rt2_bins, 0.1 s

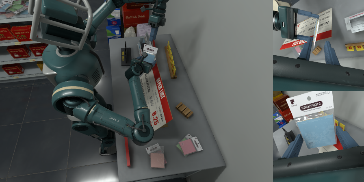R 422 72 313, 52 76 -38, 82 -57 0, 82. L 457 127 426, -21 -30 -93, 55 75 -37, 30. Base. Camera 259 -604 993, 8 56 -82, 99 -14 0

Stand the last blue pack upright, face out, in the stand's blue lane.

0 128 128 128 128 128 128 97 126 124 122 128 128 128 185 128 128 128
